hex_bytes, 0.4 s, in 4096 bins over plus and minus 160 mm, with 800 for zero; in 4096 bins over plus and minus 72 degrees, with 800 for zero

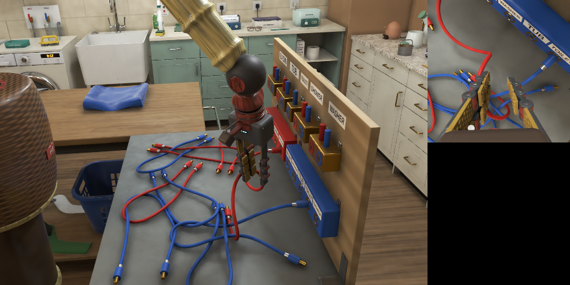R 86 497 836, 11 97 22, 74 7 -66, 31. Base. Camera 664, -2 44 90, 100 4 0

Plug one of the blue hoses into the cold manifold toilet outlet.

7B648084D88A7DE48FC3C800800800
